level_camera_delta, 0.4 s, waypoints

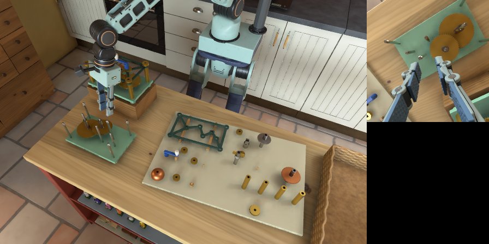R -278 690 631, -16 97 -18, -75 0 67, 29. Base. Camera 1703, 1 77 63, 100 -1 0

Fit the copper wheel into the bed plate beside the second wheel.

R634476461500475498500 B500500500
